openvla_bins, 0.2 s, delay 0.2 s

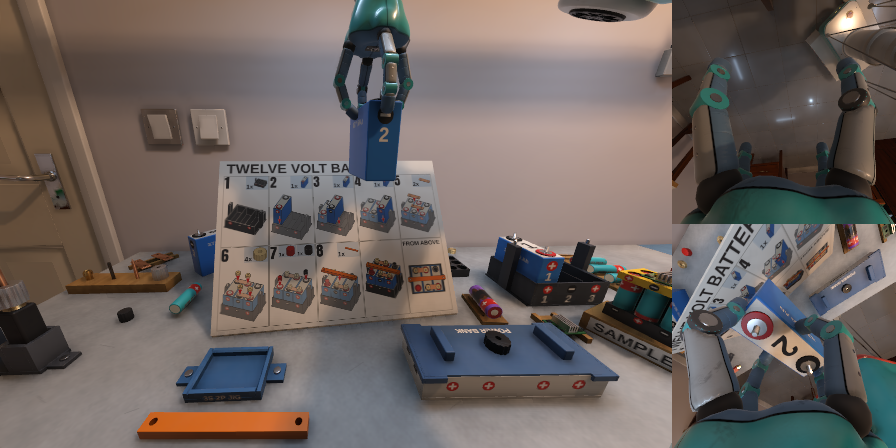R 51 -160 320, -1 95 30, 15 30 -94, 103, tips 0 -55 122, 24 0 122, 0 61 123, -24 0 122. L -464 23 -104, 0 95 30, 80 -18 58, 126, tips 0 73 123, 73 0 123, 0 -73 123, -73 0 123. Base. Head -37 17. Camera 277, 0 -96 -30

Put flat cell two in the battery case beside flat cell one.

170 118 136 130 130 131 177 128 128 128 128 128 128 128 128 128 128 128 128 128 128 128 128 128 128 255 128 128 128 128 128 128 128 128 128 128 128 128 128 128 128 128 128
